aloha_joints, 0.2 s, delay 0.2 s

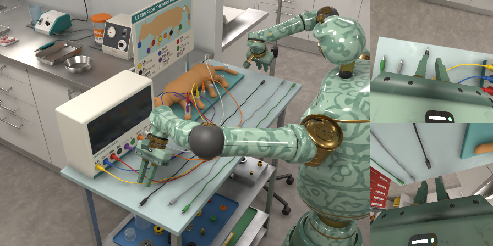R joints 125 49 -131 95 -133 108 -80, 515 -425 90, 1 -52 -85, 100 -2 3, 21. L joints 120 49 -130 92 -137 106 -87, 524 445 72, 2 55 -84, 100 -7 -2, 22. Torso joints 312. Base. Camera -141 1184 1003, 46 -67 -58, -83 -55 -2
[2.103, 0.857, -2.262, 1.606, -2.383, 1.856, -1.516, 0.20, 2.176, 0.847, -2.284, 1.667, -2.320, 1.881, -1.402, 0.19, 0.312, 0.000, 0.000, 0.000]

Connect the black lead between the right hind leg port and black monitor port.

[2.072, 0.896, -2.273, 1.597, -2.397, 1.838, -1.468, 0.20, 2.100, 0.825, -2.312, 1.650, -2.367, 1.838, -1.357, 0.19, 0.312, 0.000, 0.000, 0.000]
